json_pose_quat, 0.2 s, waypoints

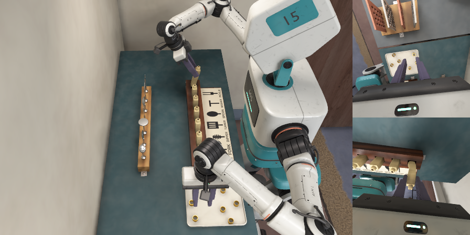R 315 -309 144, -49 -2 -87, -2 -100 3, 29. L 341 340 179, 0 0 -100, 100 0 0, 32. Base. Camera 438 804 1106, -2 -66 -75, -100 3 0
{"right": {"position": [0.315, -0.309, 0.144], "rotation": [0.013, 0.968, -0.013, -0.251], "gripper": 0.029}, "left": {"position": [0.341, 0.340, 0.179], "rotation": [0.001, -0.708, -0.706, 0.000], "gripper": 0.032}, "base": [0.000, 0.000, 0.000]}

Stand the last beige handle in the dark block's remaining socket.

{"right": {"position": [0.317, -0.308, 0.140], "rotation": [0.012, 0.962, -0.012, -0.272], "gripper": 0.019}}
